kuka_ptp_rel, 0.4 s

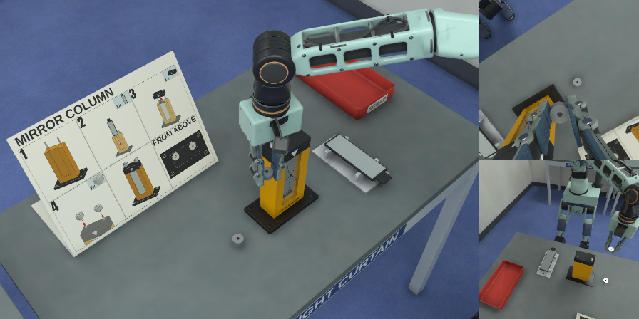R joints -1 49 47 67 -35 77 -116, 579 261 258, 1 -1 -100, 32 95 -1, 24. Torso joints 359. Base. Camera 85 799 1128, 48 -45 -75, -69 -73 0

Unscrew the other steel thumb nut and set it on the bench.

PTP_REL {A1 -4.99, A2 2.34, A3 -5.83, A4 6.38, A5 0.41, A6 -9.99, A7 27.42}
GRIP(0.0)
